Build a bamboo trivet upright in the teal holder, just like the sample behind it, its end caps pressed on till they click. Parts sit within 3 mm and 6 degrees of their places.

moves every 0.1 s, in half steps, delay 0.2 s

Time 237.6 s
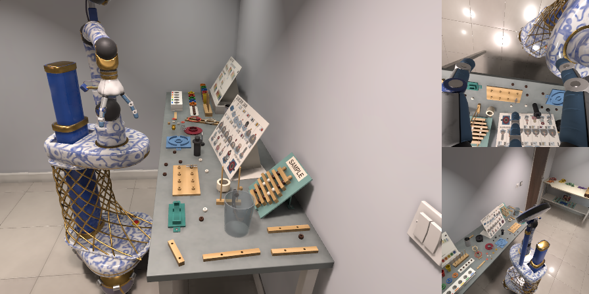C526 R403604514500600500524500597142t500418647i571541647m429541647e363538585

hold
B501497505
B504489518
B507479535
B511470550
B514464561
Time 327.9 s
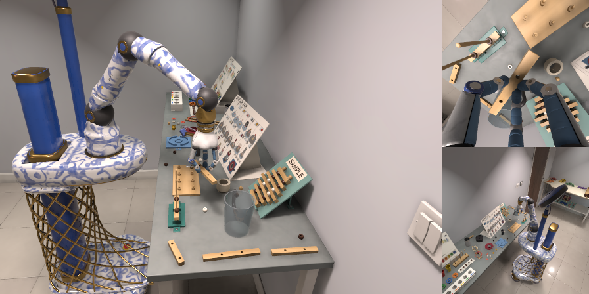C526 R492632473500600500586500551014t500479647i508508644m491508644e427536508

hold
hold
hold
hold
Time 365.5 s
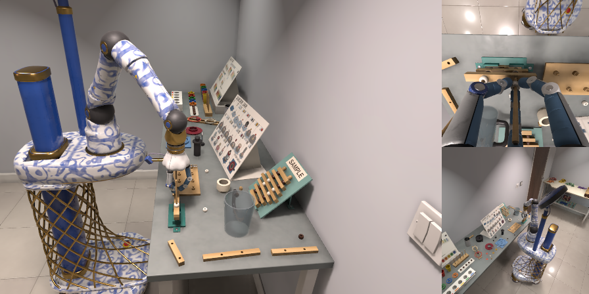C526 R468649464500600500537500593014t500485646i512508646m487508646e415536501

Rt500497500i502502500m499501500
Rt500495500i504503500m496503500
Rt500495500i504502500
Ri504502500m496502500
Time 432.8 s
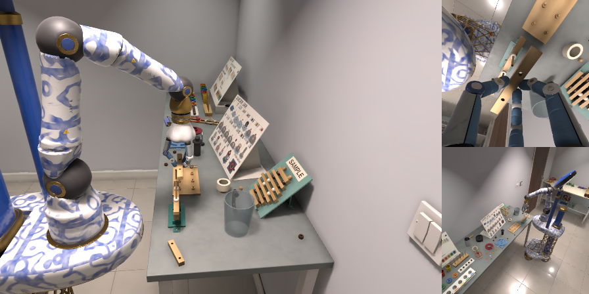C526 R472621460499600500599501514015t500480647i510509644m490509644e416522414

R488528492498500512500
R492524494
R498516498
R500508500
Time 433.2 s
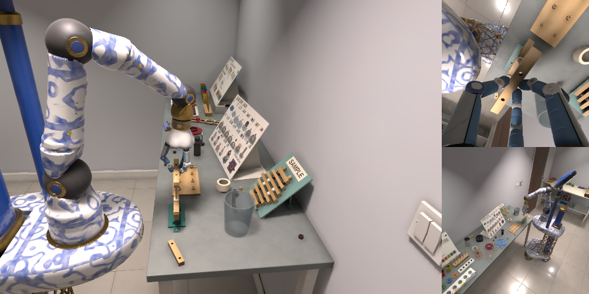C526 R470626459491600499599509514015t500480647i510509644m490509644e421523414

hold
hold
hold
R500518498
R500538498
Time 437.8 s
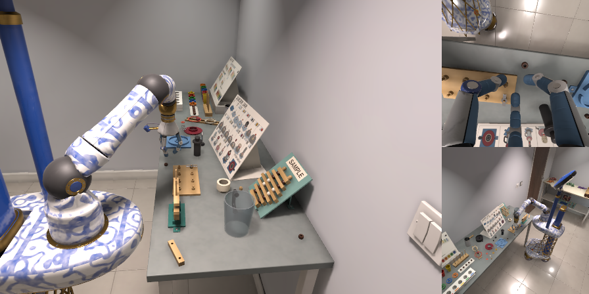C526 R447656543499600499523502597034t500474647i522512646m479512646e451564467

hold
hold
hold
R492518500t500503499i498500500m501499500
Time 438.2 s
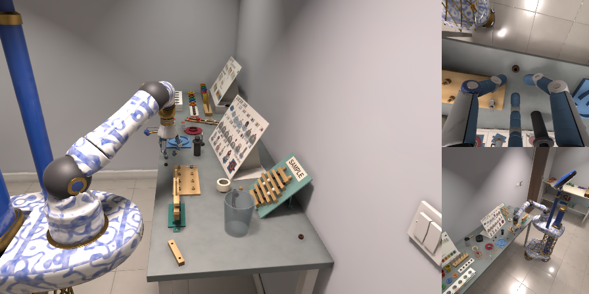C526 R447659545500600499521501598034t500474647i522512646m479512646e451567469

R482536500t500506498i494497498m505497498
R480546500t500502499i499500500m501500500
R484544500t500504499i496497499m505497499
R492538500t500499501i501500501m499500501
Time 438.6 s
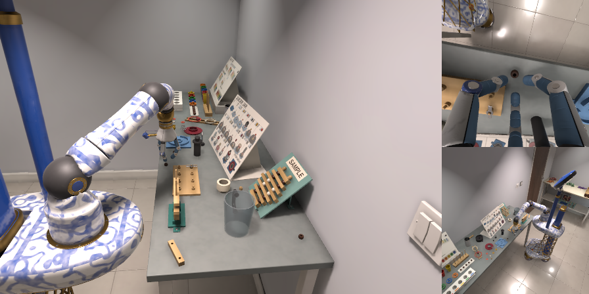C526 R444664545500600500521500598028t500478646i519511646m481511646e450568470

R498530500t500502500i497498499m502499499
R500516500t500498501i501501501m498501501
hold
Rt500503501i498499501m502499501
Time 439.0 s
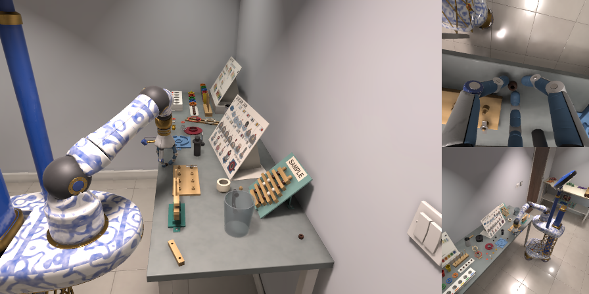C526 R443671545500600500521500598025t500479646i518510646m482510646e450572472

hold
Rt500504501i497499501m503498501
Rt500505500i496498500m504498500
Rt500505500i496498500m504498500
Rt500506500i496497500m505497500
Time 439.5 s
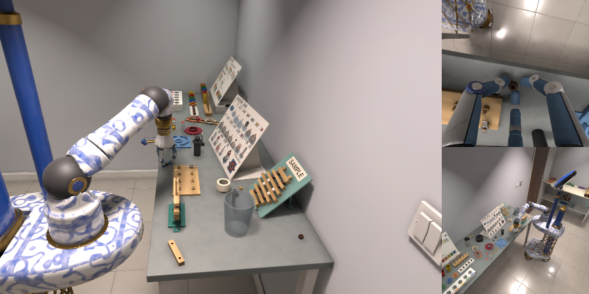C526 R443671545500600500521500598020t500482647i516509647m484509647e450572472

Rt500505500i496498500
Rt500502498i497498498m503498498
Rt500505497i493496496m507496496
Rt500508495i489494493m511494493
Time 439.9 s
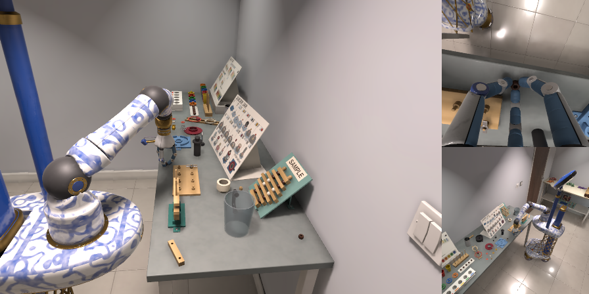C526 R443671545500600500521500598014t500486647i513508647m486508647e450572472

hold
hold
Ri491495495
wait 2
R500484500
R500462496
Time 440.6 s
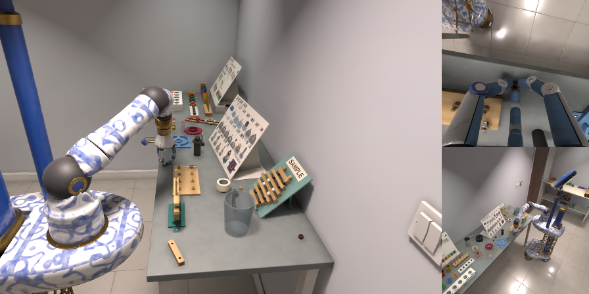C526 R443671545500600500521500598012t500486646i512507646m487507646e450572472

R506432478
R512416454e514436446
R522414424e520422424
R530422402500502500500e516414406
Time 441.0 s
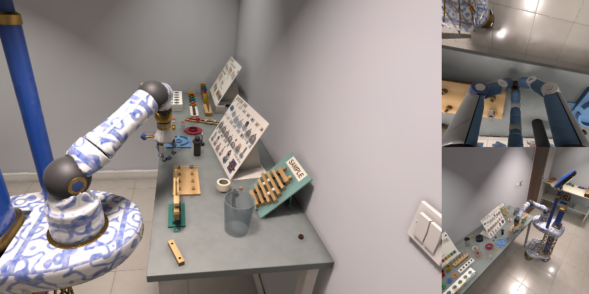C526 R444659541500600500521500598012t500486646i512507646m487507646e451563466

R532428390498504500500e508414398
R532432386498506500500e498420394
R534436384498506500500
R534438382498506502500
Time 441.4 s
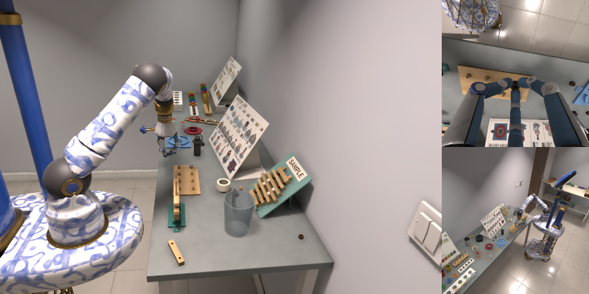C526 R450644520501600501524499597012t500486646i512507646m487507646e452545445

R534440380496508502500
R536444380496508502500
R538448380496508502500
R536452378496508502500e412456422
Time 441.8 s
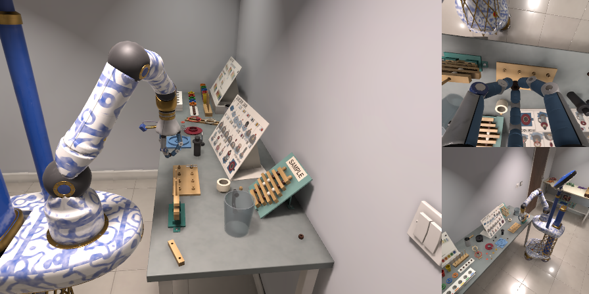C526 R457631495500600501529499596012t500486646i512507646m487507646e442531423

R536458376498510500500e390462446
R536466374498510502500e364468489
R536480376496508502500
R534492388498506502500
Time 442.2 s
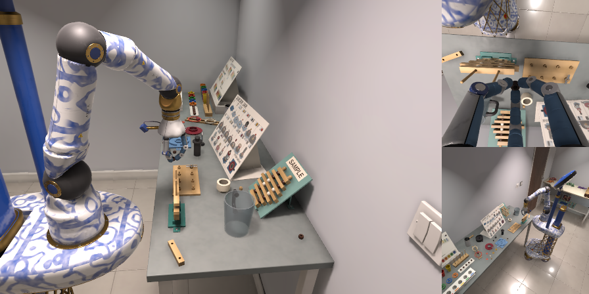C526 R464623473500600501534499594012t500486646i512507646m487507646e426524412

R526500412
R518504438498502500500i490496495m510493495
R510504468
hold
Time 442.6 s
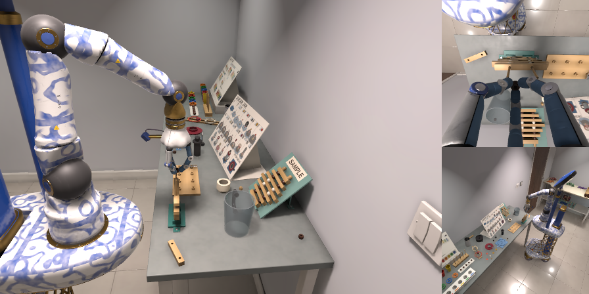C526 R470622452500600501537499593012t500486646i512507646m487507646e405522419

hold
hold
hold
hold
Ri491494495m511494494
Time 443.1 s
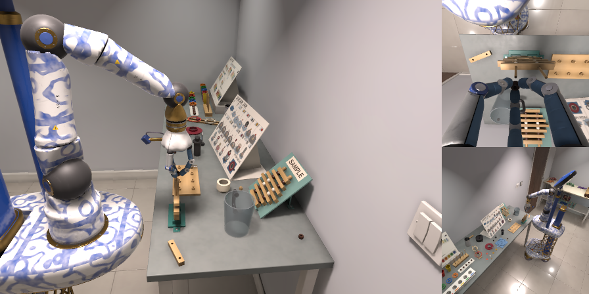C526 R471622449500600500538500593012t500486646i511508646m487507646e404522420

hold
hold
R494514500
R490526500
R494524500
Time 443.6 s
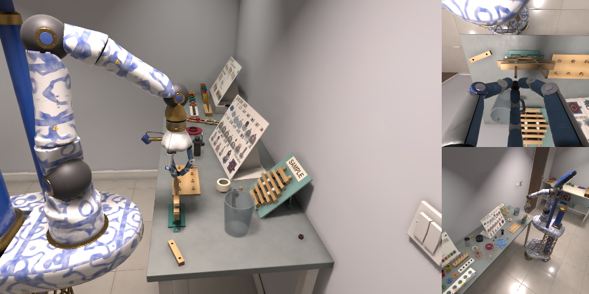C526 R471622449500600500538500593012t500486646i512507646m487507646e404522420

R500516500
R502510500
R500508500
hold
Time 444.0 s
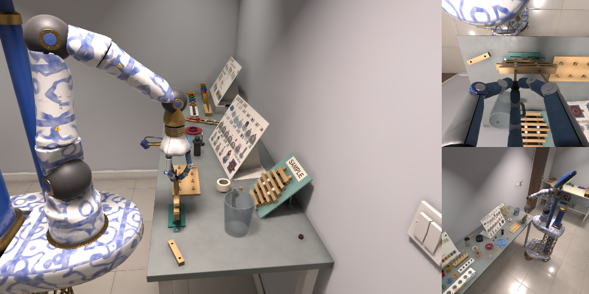C526 R469627449500600500538500593012t500486646i512507646m487507646e407522418

hold
hold
R500514498
R500530498
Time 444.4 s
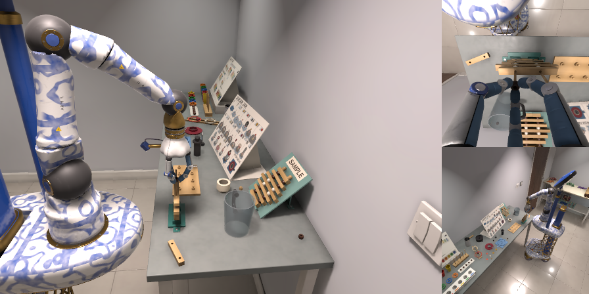C526 R469628449500600500538500593012t500486646i512507646m487507646e408522417

R502544498
R502550500
R502546502
R500536502t500505498i493496497m509496496
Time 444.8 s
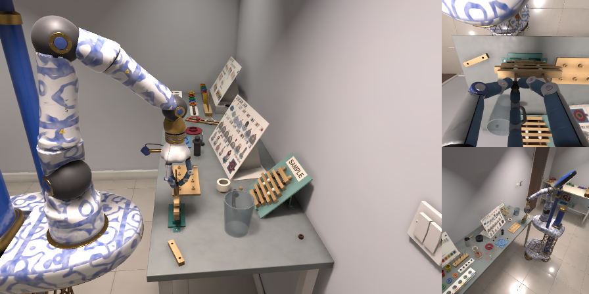C526 R469633449500600500538500593012t500486646i512507646m487507646e415522413

R498520500t500502499i498499499m503498499
Rt500499500i501500500m499500500
R500500500t500499500i501501500m499500500
Rt500498500i501501500m498501500
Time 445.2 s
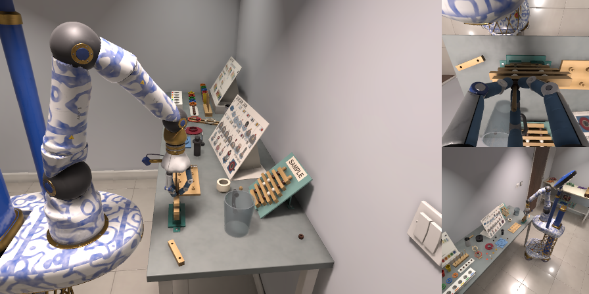C526 R469641449499600500538500593013t500486646i512507646m487507646e426524407

Rt500498500i502501500m498501500
Rt500495500i504502500m496503500
Rt500495500i504502500
Ri504502500
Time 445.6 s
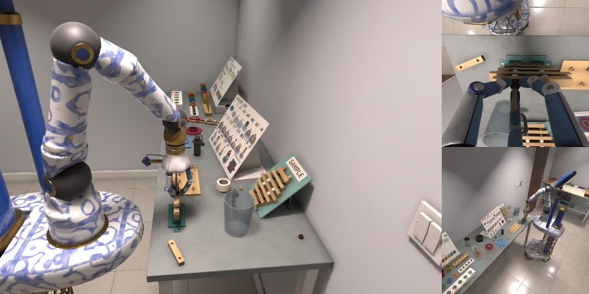C526 R469641449500600500538500593017t500484646i514508646m485508647e426524407

hold
hold
hold
R500480498
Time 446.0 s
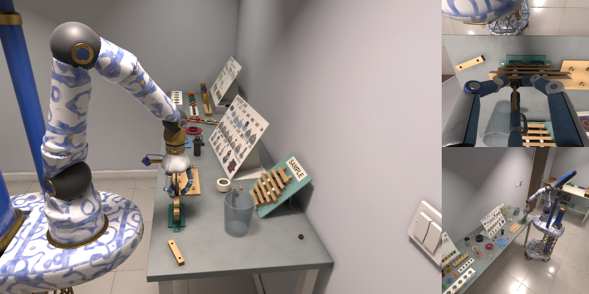C526 R469641449500600500538500593026t500479646i518510646m481511647e426524407

R500456498
R498426498
R502408500
R518408502
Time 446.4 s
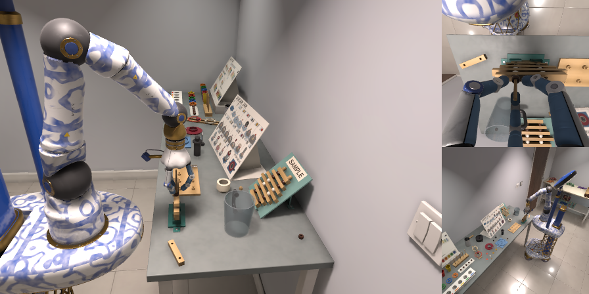C526 R470632449500600500538500593027t500479646i519511646m481511647e414522414

R540420498t500497500i503502500m497502500e480502516
R576446490500500496500t500493500i506504500m494503500e548498468
R606470486502500492500e604500418
R624494482502500488500m496502500e638514393
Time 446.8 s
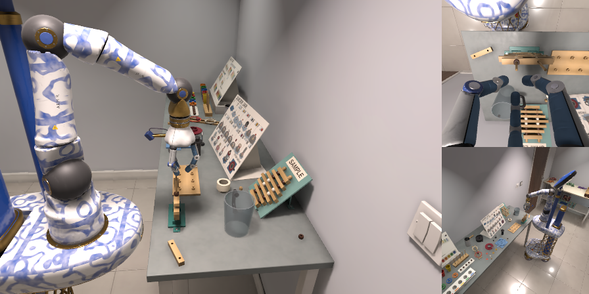C526 R478616448502600500538500593032t500476646i521512646m479512647e408522418

R630518481502500488500e640532413
R630534485502500488500e630544441
R628544488502500488500e616550466
R626550486500500488500e606556480
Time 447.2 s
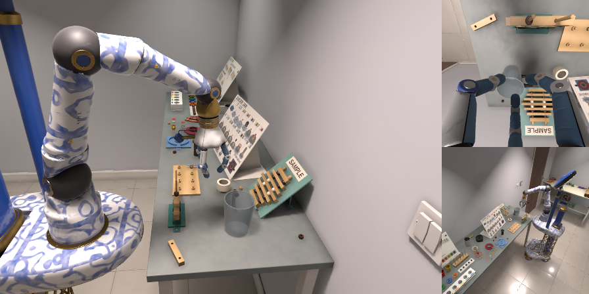C526 R504618444508600502537495593041t500472646i524514646m475514647e436527399

R624554486500500488500
R624558486500502490500
R622560488502502490500
R620562488502500490500
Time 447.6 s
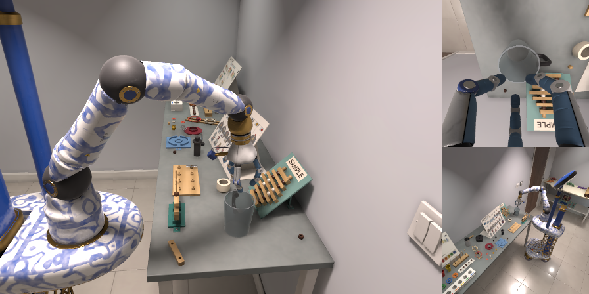C526 R530629441514599502537493592041t500472646i525515646m475514647e457540396

R618564486500500488500
R618566486500500488500
R616568488500500490500
R610572488502500490500
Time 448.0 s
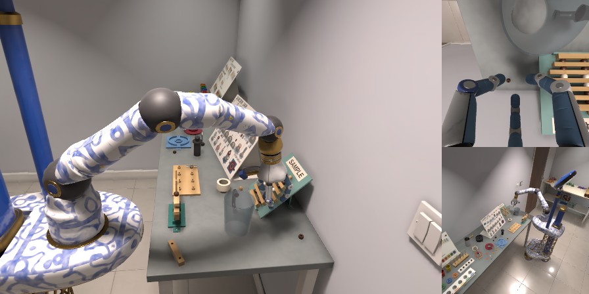C526 R552640438519598503537490592041t500472646i525515646m475514647e470552397

R598572490502500490500
R574558492500500490500
R548542496
R524524498
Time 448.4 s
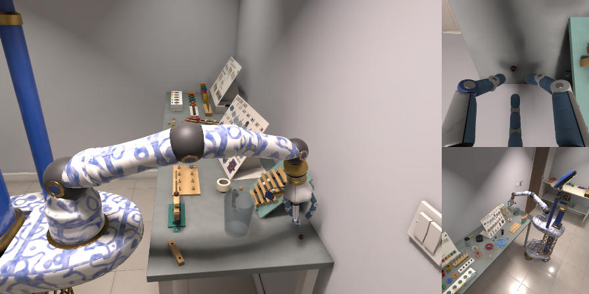C526 R573655436523597504537487592041t500472646i525515646m475514647e483573402

hold
hold
hold
R500520500m501499499
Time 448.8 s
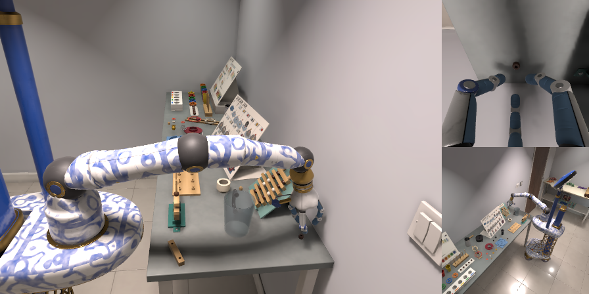C526 R578659435525597504536487592041t500472646i525515646m475514647e486581405

R498540500t500503499i496497499m506497498
R500548502t500502500i499499500m502499500
R502546502t500501500i499499500m502499500
R504538502t500504499i495497498m505497498
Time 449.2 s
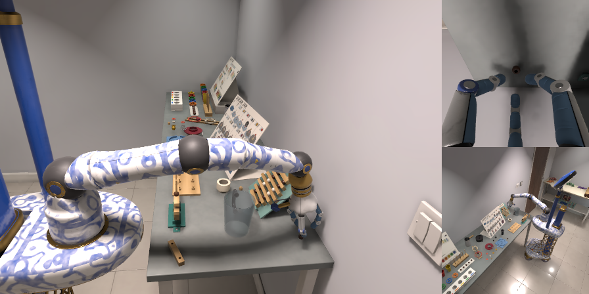C526 R577665435526597504536487592036t500473646i523513646m479512646e487584405

R504528500t500499500i500500501m501500500
R504514500t500503499i496498499m504498499
Rt500499501i501501501m497502501
Rt500501501i498499500m501499500
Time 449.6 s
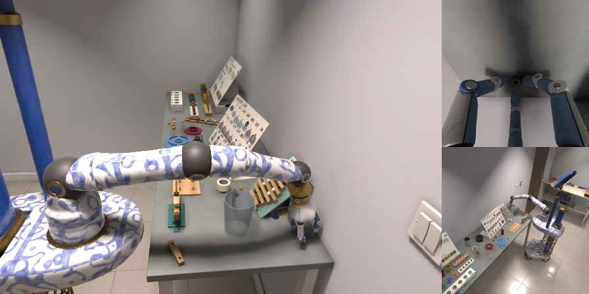C526 R578671435526597503536487592031t500476645i521512645m481511645e488587406

Rt500504499i495497498m505497498
Rt500504499i494496498m507496498
Rt500504499i494497498m506496498
Rt500503500i496498499m504498499
Rm503498499
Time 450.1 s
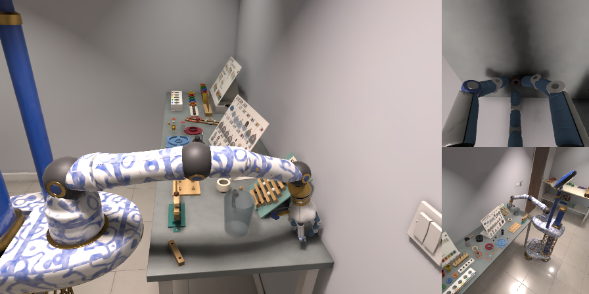C526 R578671435526597503536487592021t500480644i516509644m485509644e488588407

Rt500503500i498498500
Ri498497500m502499500
Rt500503499i497497499m502499500
Rt500503499i497496498m502499500
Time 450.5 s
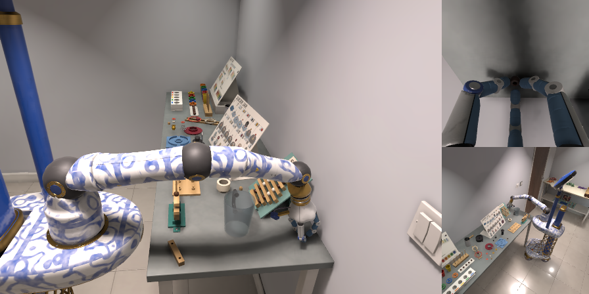C526 R578671435526597503536487592017t500481645i514509644m488507643e488588407

Ri497496498
hold
R500502500t500504499
hold
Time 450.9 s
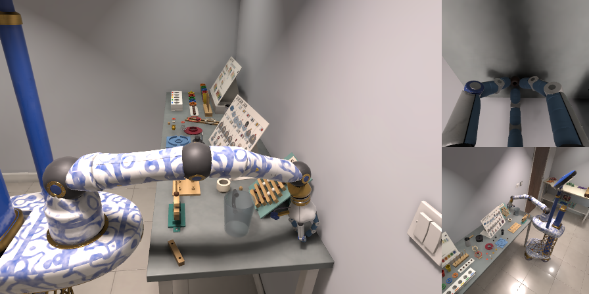C526 R578671435526597503536487592014t500482645i513509644m490506643e488588407

Rm501500500
R498502500i497495499e502504492
R490500494
R482498484m501499500
R474496476i496494498
